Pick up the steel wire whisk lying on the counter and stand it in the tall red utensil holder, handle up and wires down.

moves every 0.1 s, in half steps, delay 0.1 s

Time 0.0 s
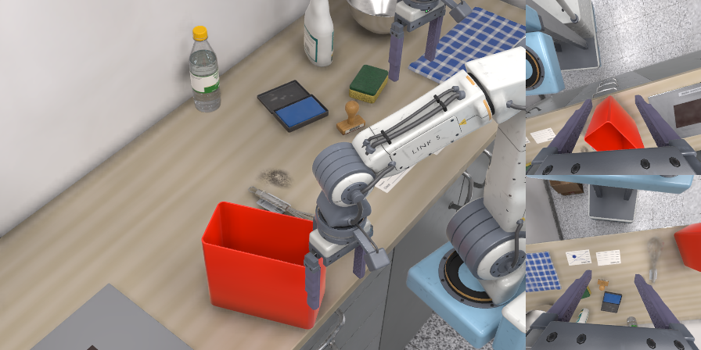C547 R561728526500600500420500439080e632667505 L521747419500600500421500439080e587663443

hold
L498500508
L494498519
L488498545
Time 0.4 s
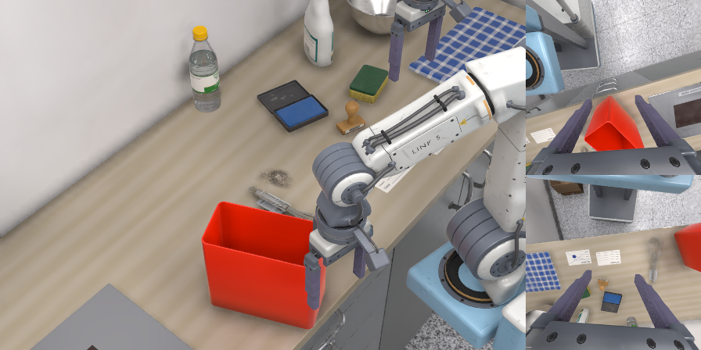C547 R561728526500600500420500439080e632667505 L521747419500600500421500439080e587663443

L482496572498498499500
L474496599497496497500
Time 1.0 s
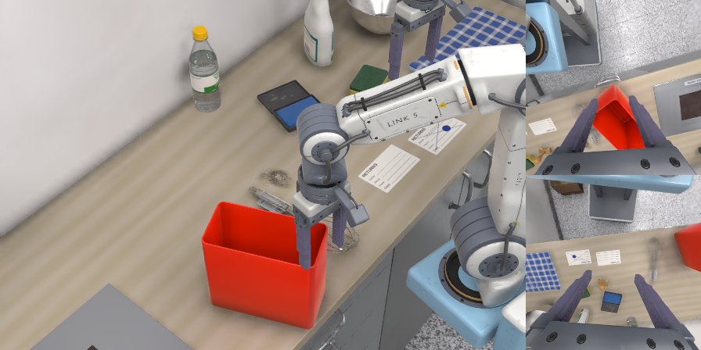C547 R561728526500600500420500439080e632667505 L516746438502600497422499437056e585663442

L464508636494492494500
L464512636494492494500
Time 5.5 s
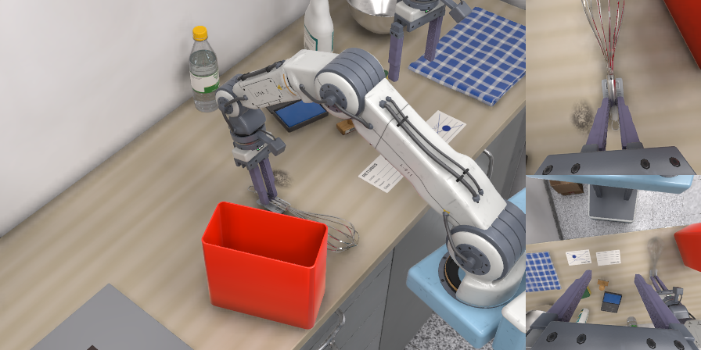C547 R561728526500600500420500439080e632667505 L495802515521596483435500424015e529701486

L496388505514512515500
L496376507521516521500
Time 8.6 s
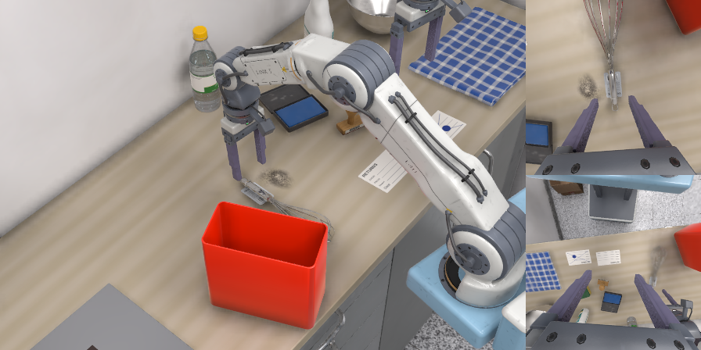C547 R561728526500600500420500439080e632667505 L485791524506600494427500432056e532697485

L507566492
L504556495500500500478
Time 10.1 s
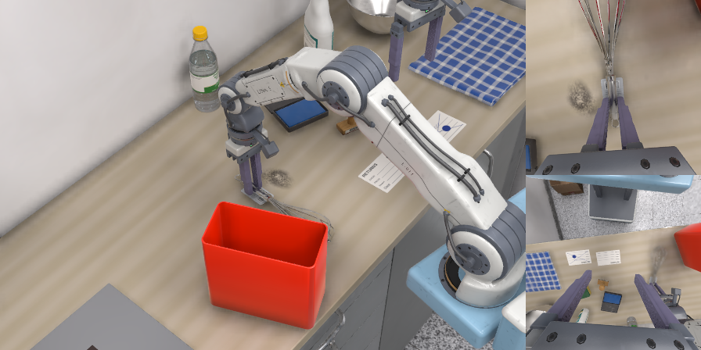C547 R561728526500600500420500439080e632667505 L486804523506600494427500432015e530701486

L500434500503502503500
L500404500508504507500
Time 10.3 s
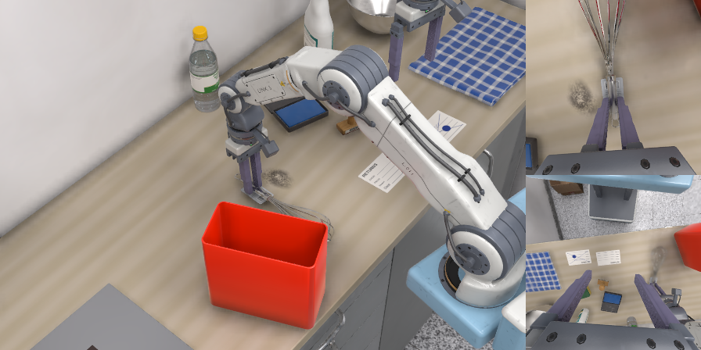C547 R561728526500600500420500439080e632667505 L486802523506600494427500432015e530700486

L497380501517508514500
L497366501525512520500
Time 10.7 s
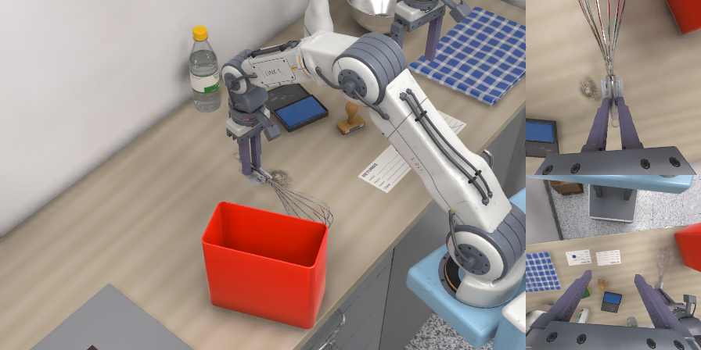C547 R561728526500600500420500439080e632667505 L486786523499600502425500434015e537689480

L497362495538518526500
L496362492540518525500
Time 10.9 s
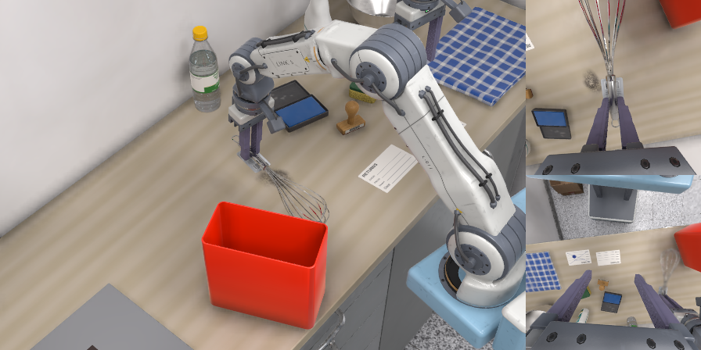C547 R561728526500600500420500439080e632667505 L486775523492599512421501438015e543681474

L496360486540516525500
L495362482541516523500
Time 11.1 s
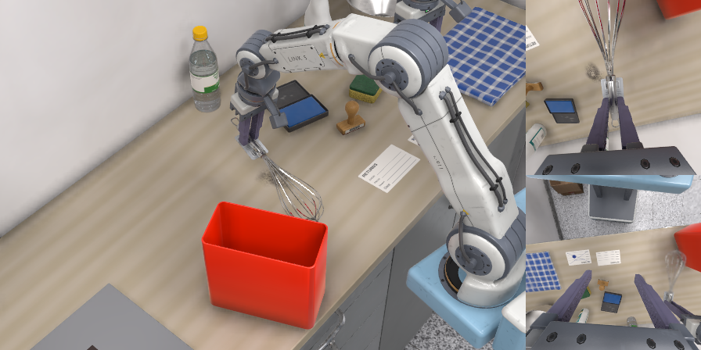C547 R561728526500600500420500439080e632667505 L485764523486596523418502442015e549675467

L494362477541516523500
L496364472543518524500
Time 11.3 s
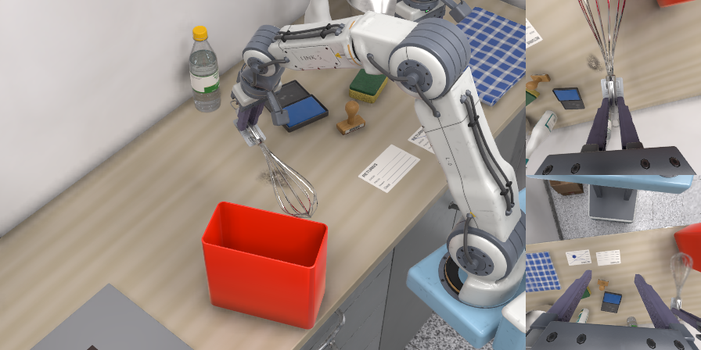C547 R561728526500600500420500439080e632667505 L485753521481592534416503446015e555671461

L494366465543518522500
L495368456543518522500
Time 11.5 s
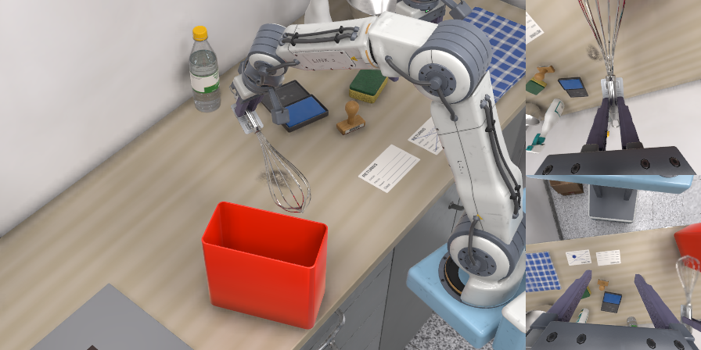C547 R561728526500600500420500439080e632667505 L485743520477586546413503450015e560668455

L493372448544518520500
L492374437544518520500
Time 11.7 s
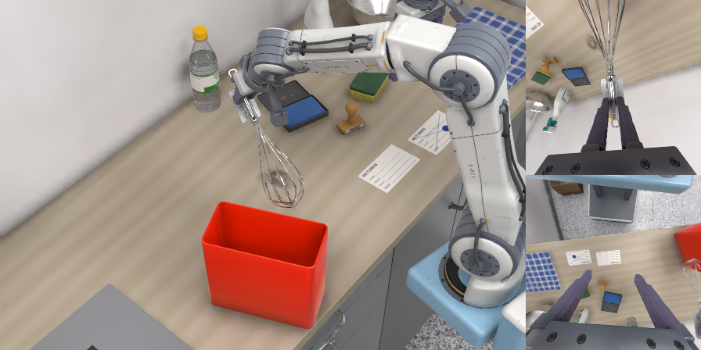C547 R561728526500600500420500439080e632667505 L484732516475578557411504455015e565666450

L491382426547518519500
L490390417547518517500
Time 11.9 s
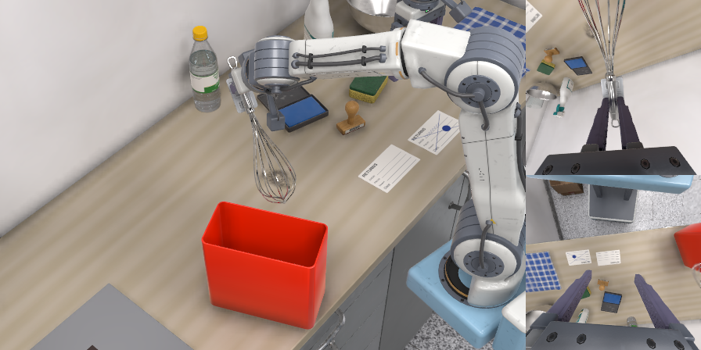C547 R561728526500600500420500439080e632667505 L484722512474569567409504460015e569665446

L489400407547514517500
L486412395549512517500
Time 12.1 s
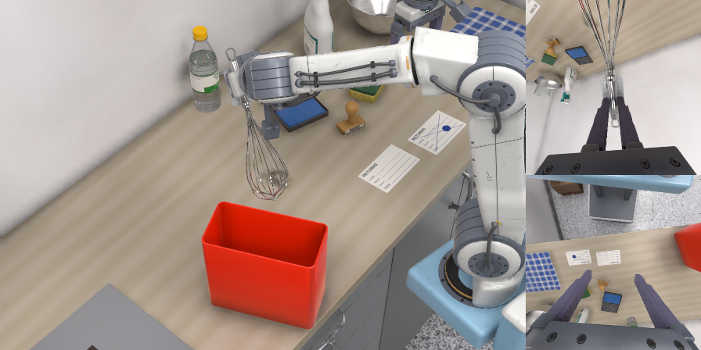C547 R561728526500600500420500439080e632667505 L483714505474559576407505465015e571664444

L484426382549508517500
L481440373548504515500
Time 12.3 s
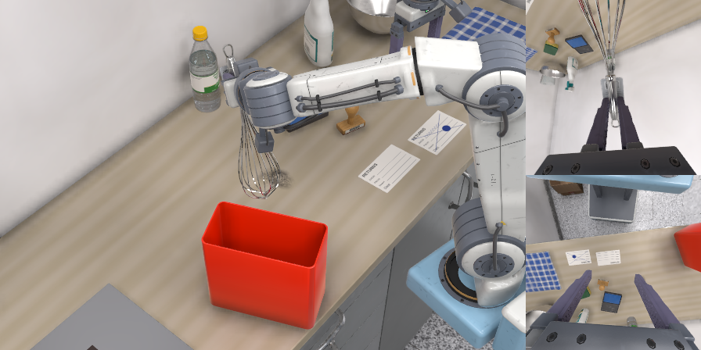C547 R561728526500600500420500439080e632667505 L482706498475548584405505469015e571664442

L479456370542502513500
L482470375532500510500
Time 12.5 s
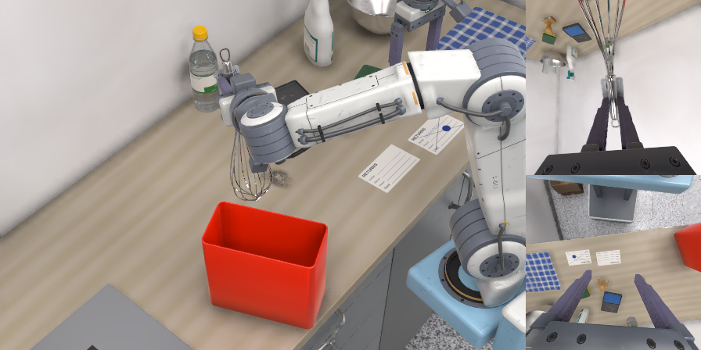C547 R561728526500600500420500439080e632667505 L481701488474535590404505471015e568665440

L485486399521500507500
L490494426511500504500
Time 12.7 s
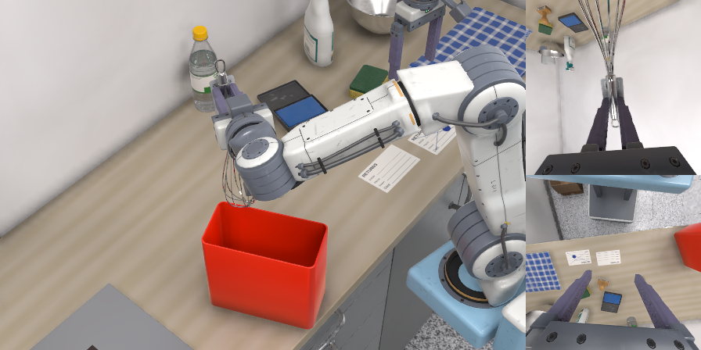C547 R561728526500600500420500439080e632667505 L479698478474524593404505472015e565665437

L494498458
L498500480
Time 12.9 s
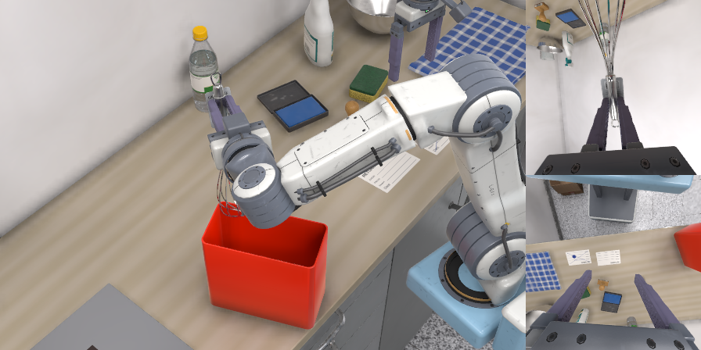C547 R561728526500600500420500439080e632667505 L478698471473520594404505472015e562666434

hold
hold
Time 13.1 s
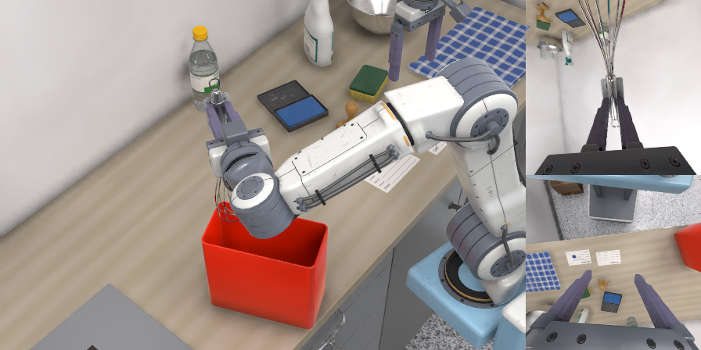C547 R561728526500600500420500439080e632667505 L478697468473519594404505472015e561667433

hold
hold
L500514500
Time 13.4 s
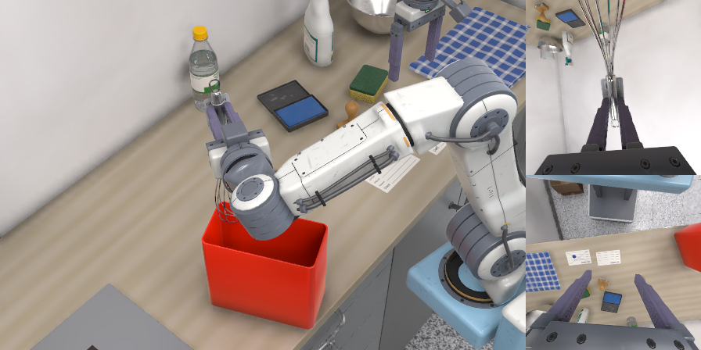C547 R561728526500600500421500439080e632667505 L478698468473519594404505472015e561667433

L500532500502500501500
L500566500
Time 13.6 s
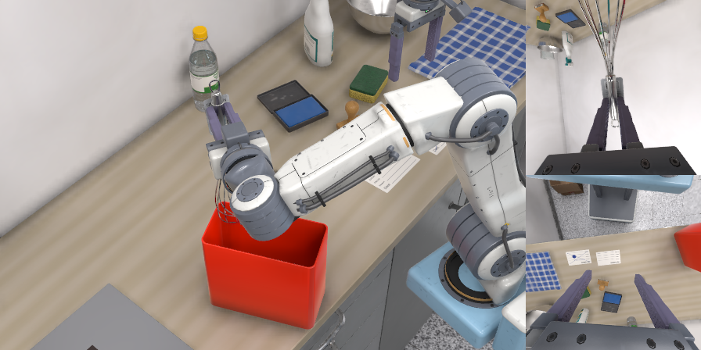C547 R561728526500600500421500439080e632667505 L478698468473519594404505472015e561667433

L500594500
L500618500
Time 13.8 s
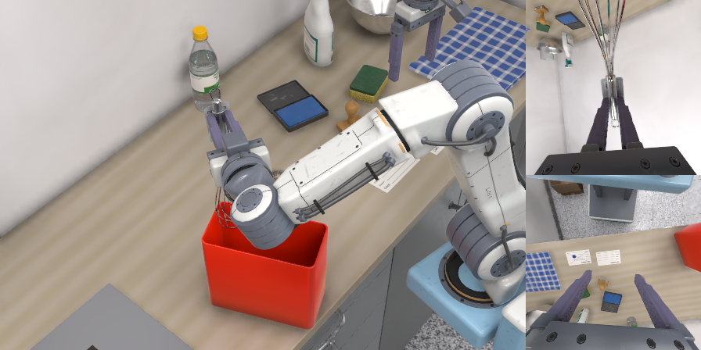C547 R561728526500600500420500439080e632667505 L478703468473518595404505472015e560667433

L500632500
L500638500
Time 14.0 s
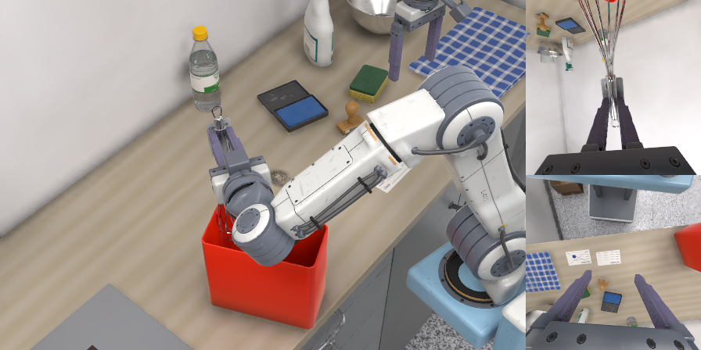C547 R561728526500600500420500439080e632667505 L478713468473518595404505472015e557668432

L502638501
L502638501
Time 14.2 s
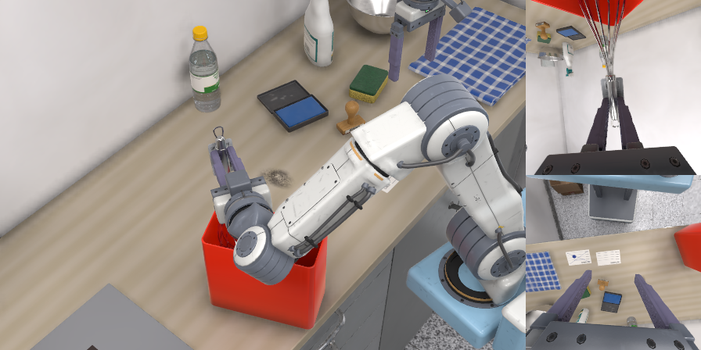C547 R561728526500600500420500439080e632667505 L478724468473518595404505472015e552670430

L502632501
L502612501
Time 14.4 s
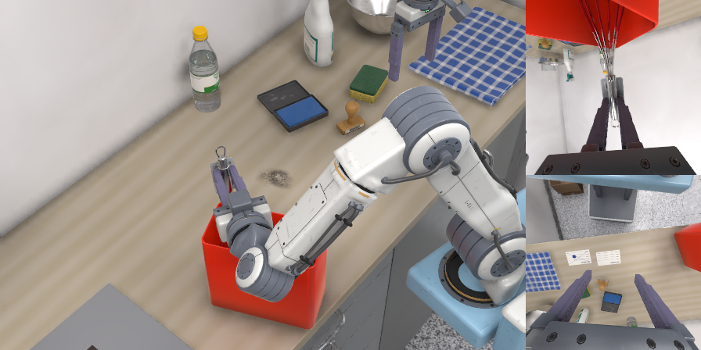C547 R561728526500600500420500439080e632667505 L478735468473518595404505472015e547673428

L500586500
L502556501
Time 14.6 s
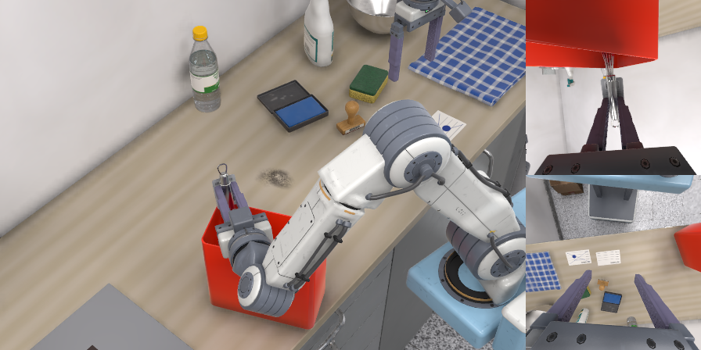C547 R561728526500600500420500439080e632667505 L478744468473518595404505472015e541676426

L500532500
hold
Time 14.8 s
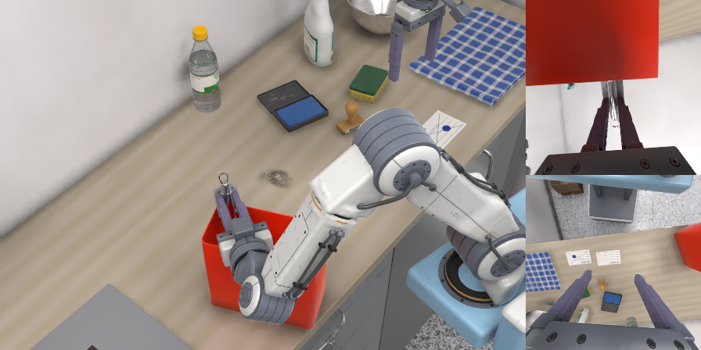C547 R561728526500600500420500439080e632667505 L478748468473518595404505472015e538679424

L500506500
hold
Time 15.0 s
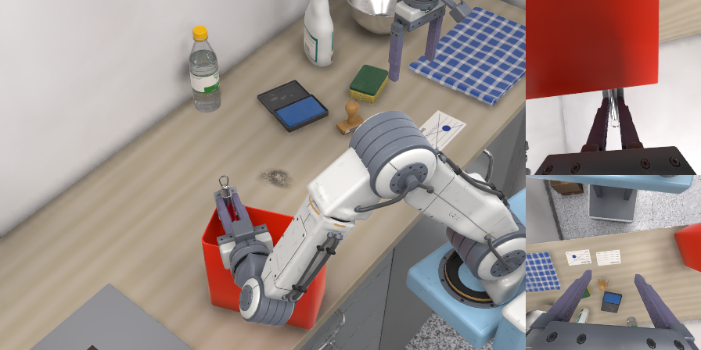C547 R561728526500600500420500439080e632667505 L478749468473518595404505472015e537680424

hold
hold
L501498498500500500540
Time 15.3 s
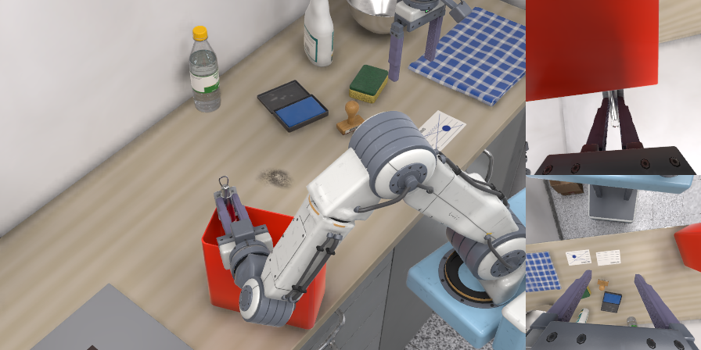C547 R561728526500600500420500439080e632667505 L478750468473518595404505472015e537680424

L501498496500500500540
L503496490500500500526
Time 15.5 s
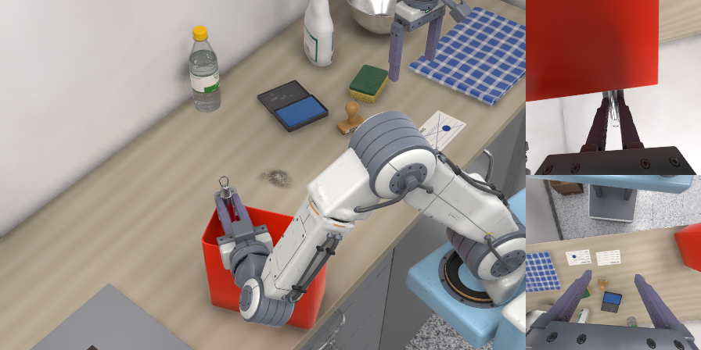C547 R561728526500600500420500439080e632667505 L478750468473518595404505472029e537680424

L505492483
L511484466
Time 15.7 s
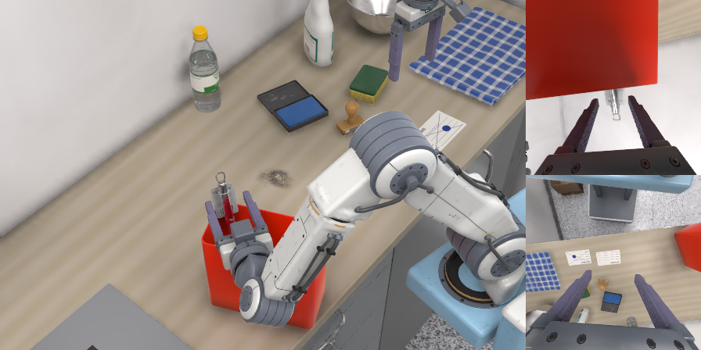C547 R561728526500600500420500439080e632667505 L478749468473518595404505472055e537680424

L515474446
L521462427
